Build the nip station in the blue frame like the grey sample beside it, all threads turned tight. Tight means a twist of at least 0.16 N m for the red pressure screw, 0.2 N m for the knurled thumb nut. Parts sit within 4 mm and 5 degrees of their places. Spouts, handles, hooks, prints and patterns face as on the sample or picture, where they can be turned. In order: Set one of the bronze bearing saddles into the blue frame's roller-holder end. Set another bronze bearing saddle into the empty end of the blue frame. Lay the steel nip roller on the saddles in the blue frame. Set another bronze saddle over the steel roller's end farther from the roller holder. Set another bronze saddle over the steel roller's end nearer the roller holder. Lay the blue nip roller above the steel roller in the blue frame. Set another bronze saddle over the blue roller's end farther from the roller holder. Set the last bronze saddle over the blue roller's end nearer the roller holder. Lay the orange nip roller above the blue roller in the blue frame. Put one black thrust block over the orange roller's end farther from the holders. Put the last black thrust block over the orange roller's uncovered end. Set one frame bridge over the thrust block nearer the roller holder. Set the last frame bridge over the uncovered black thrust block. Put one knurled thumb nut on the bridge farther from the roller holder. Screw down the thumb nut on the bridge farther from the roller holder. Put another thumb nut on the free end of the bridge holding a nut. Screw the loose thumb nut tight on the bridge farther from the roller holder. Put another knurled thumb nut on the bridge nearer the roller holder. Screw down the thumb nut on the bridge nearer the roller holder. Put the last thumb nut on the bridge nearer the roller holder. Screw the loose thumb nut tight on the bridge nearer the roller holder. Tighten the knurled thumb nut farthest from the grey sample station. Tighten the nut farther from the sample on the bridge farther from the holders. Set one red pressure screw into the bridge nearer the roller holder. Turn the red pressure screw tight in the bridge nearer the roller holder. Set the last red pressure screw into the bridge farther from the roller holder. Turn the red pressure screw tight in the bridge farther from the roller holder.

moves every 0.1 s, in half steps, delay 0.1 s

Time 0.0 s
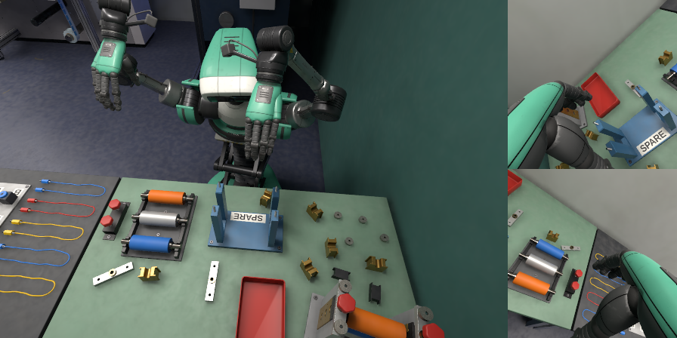C552 R411617407501600500478500403096t515488623i521606624m504606625r487607622l472604602e382634468 L503619365500600500522500598096t515512623i521394624m504394625r487393622l472396602e560632417

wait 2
Li501500500r500511501l500502501
Li502500500m501500500r500542494l502524507
Li502500500m502500500r502563467l506554496
Lr503551448l507561468
Ll504538454
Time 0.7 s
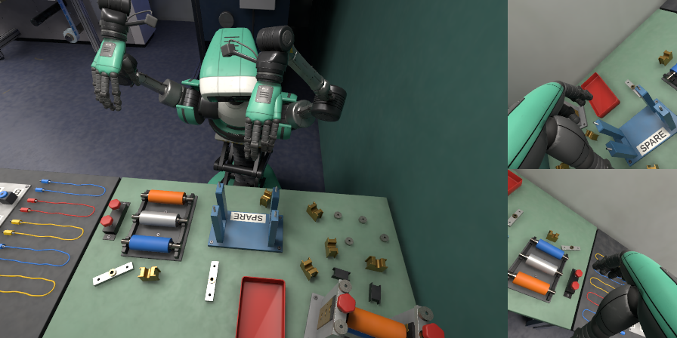C552 R411617407501600500478500403096t515488623i521606624m504606625r487607622l472604602e382634468 L503619365500600500522500598096t515512623i523395624m505394625r488437614l474423609e560632417

Ll502511463
Ll500500484
Lr500500495l501500494
R500494503 L500494503l500500498
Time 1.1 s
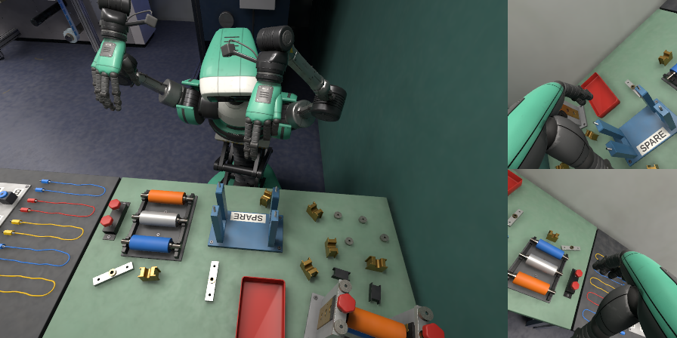C552 R411617407501600500478500403096t515488623i521606624m504606625r487607622l472604602e382634468 L503619365500600500522500598096t515512623i523394624m506394625r490460571l479461562e560632417

R502480507e502482507 L500480506r500499497e492496488
R503464508497500500500e501466511 L502464510497500500500e490488481
R503452508e501456508 L503452508e488474487
R502448507e506454500 L502446507e480466493
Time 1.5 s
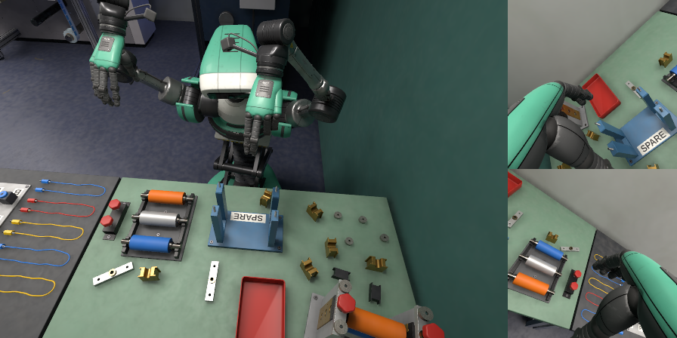C552 R411612407501600499478499403096t515488623i521606624m504606625r487607622l472604602e382630470 L503614366500600499522501598096t515512623i523394624m506394625r490460567l479461560e558630415

R499446502e507452498 L499446502e479462497
R498452499e506454500 L500454497e486460501
R500460497e503458503 L500460497e493462505
R501462498e502462504 L500462500e495462506
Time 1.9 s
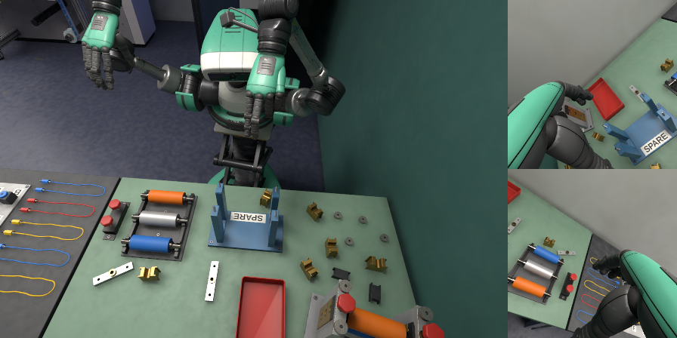C552 R411600409501600499477499403096t515488623i521606624m504606625r487607622l472604602e384620470 L504602367500600498522502598096t515512623i523394624m506394625r490460567l479461560e554622415

R501462498e503462503 L498464499e495464506
R498462499e502462501 L500464497e495464506
R498464499e502464501 L500464497e495464506
R500466497e502464501 L500464497e493464505
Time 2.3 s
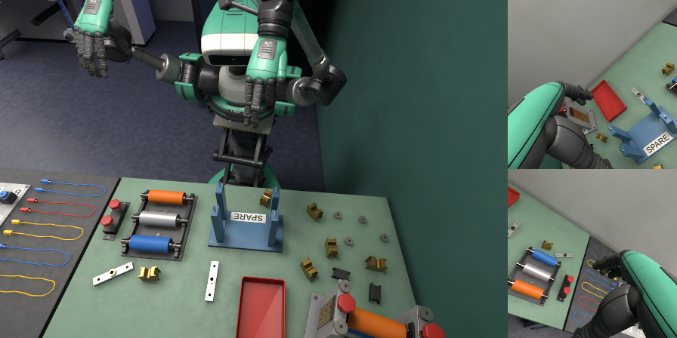C552 R411592408501600499477499403096t515488623i521606624m504606625r487607622l472604602e385611470 L504594367500600499521501598096t515512623i523394624m506394625r490460567l479461560e553613416

R500464497e504462501 L498464496502500501500e493464505
R500466494e503464500 L498468496e493466505
R500476494503500500500e499470502 L498478496501500498500e499472502
R500490494e497482500 L500492494e501486498
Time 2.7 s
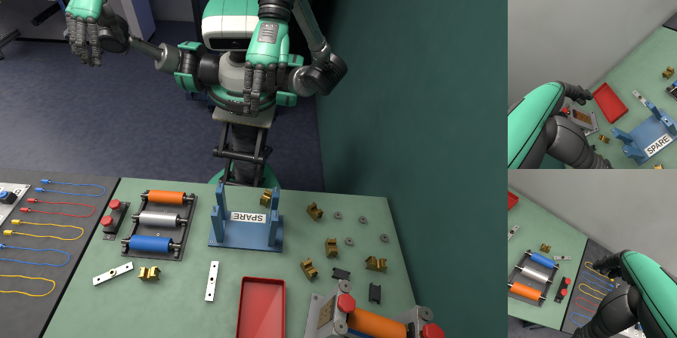C552 R411584407501600499477499403096t515488623i521606624m504606625r487607622l472604602e385603471 L503586366499600499521501598096t515512623i523394624m506394625r490460567l479461560e552605417

R498500496
hold
hold
hold
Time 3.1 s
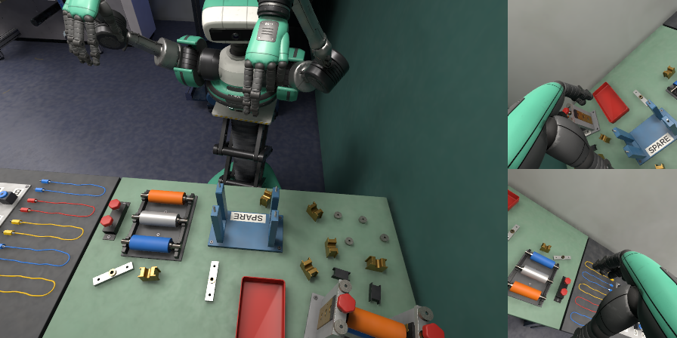C552 R411584407501600500477500403096t515488623i521606624m504606625r487607622l472604602e385601471 L503586365500600500522500598096t515512623i523394624m506394625r490460567l479461560e552604417

L500496503
B500498504
B499494513
B498487526
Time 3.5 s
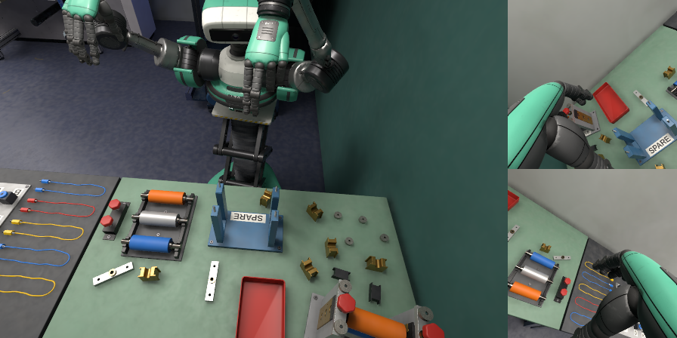C552 R411583406501600500478500402096t515488623i521606624m504606625r487607622l472604602e385601470 L504586365500600500521500598096t515512623i523394624m506394625r490460567l479461560e552604417

B497480539
B496475550
B496470559
B496466567
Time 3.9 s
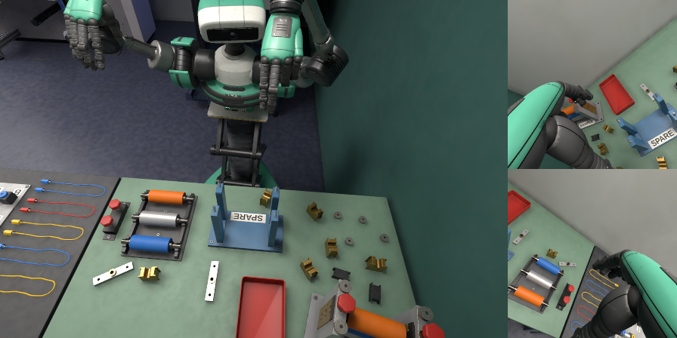C552 R415583401501600500489500401096t515488623i521606624m504606625r487607622l472604602e381601461 L511586370500600500510500599096t515512623i523394624m506394625r490460567l479461560e553604427

B495464572
B495463575
B496463575
B496463574
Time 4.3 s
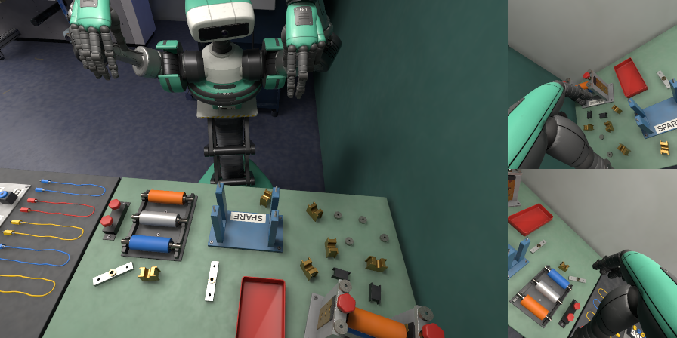C552 R423583392501600500510500401096t515488623i521606624m504606625r487607622l472604602e377601444 L524586382500600500489500599096t515512623i523394624m506394625r490460567l479461560e553604447

B496466569
B496469563
B497473554
R504498501 B497478544
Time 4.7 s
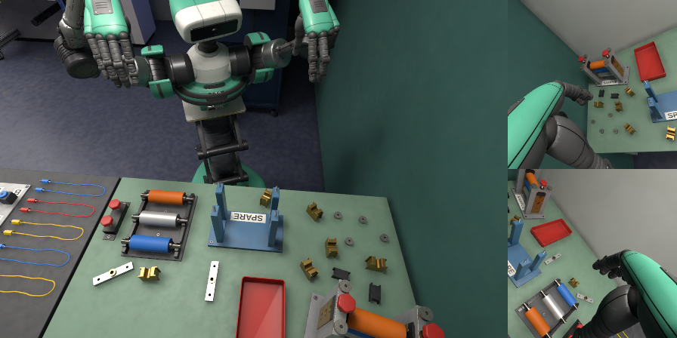C552 R433583384501600500531500405096t515488623i521606624m504606625r487607622l472604602e378601426 L533585396500600500468500595096t515512623i523394624m506394625r490460567l479461560e549604465

B497485532
B498491519
hold
hold
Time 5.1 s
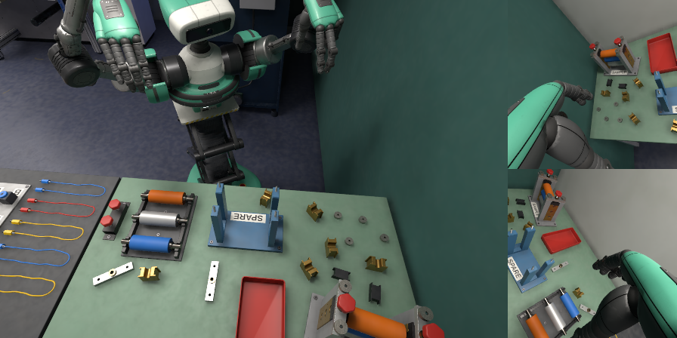C552 R438583381501600501540500409096t515488623i521606624m504606625r487607622l472604602e379601417 L537585404500600500459500591096t515512623i523394624m506394625r490460567l479461560e545604474

hold
hold
hold
L497510500499498502500t500499500i501503501m500501500
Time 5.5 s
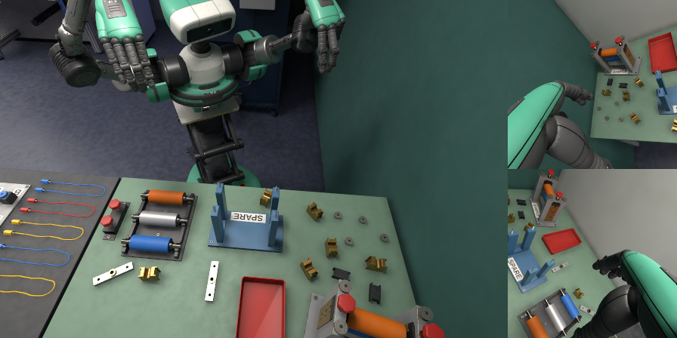C552 R439583382500600500540500409096t515488623i521606624m504606625r487607622l472604602e379601417 L538586404500600500459500591096t515512623i523394624m506394625r490460567l479461560e545604474

L496524499498496506500t500494501i501510501m500507500e522516508
L497548497495492512500t500488501i500515501m500512500e541528522
L495572496493488515500t500486501i500512500m500512500e554546526
L492590493490484518500t500488500i500511500m500512500e557564520
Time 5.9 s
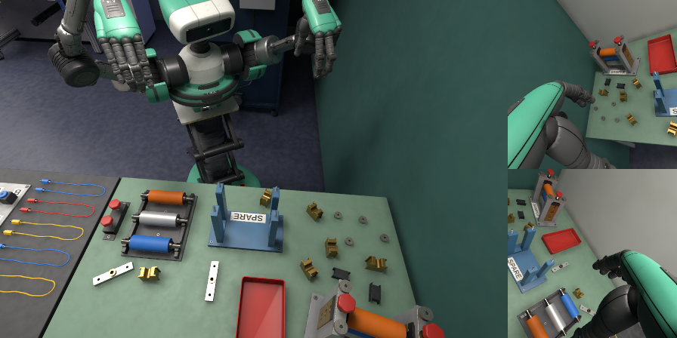C552 R438583381501600500540500409096t515488623i521606624m504606625r487607622l472604602e379601417 L536591403496600498456500590089t515506624i524405626m506400625r490460567l479461560e550607476

L490600494489484522500t500489500i500511500m500512500e555574521
L488604492488484524500t500487500i500512500m500512500e550574525
L488604492486482522500t500488500i500504500m500512500
L487604494486482522500t500496500i500505500m500505500
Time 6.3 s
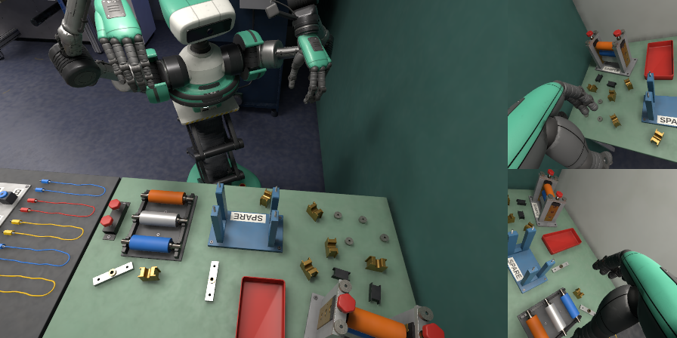C552 R439583381501600500540500409096t515488623i521606624m504606625r487607622l472604602e379601417 L534613401482598488445501584058t515491624i524419626m506416625r490460567l479461560e562623482

L488604495486482519500t500497500m500504500
L488604495486482519500i500502500r500500499
L487604494483484520500t501488499i499505499m500507499r500500498l500499498e523558547
L487606494483484520500t500500499i500501500m500501500r500500499l501500500e519552548
